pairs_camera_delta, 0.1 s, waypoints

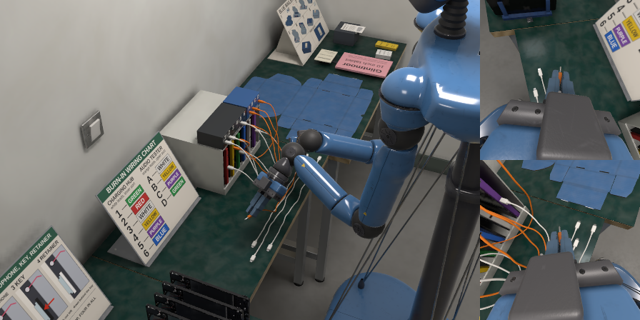R 216 -55 2140, -9 4 100, 99 -8 9, 8. L 40 164 1828, -57 82 1, -66 -46 60, 8. Base. Camera 1395, -1 -79 -62

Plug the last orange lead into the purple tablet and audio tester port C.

R: position x=-2 y=-19 z=-4 rotation rx=-0.1 ry=-13.1 rz=-10.3 grip=-7 | L: position x=+15 y=-70 z=+25 rotation rx=+0.1 ry=+11.9 rz=+9.4 grip=-7 | base forward=+1 left=+0 turn_left=+0.0
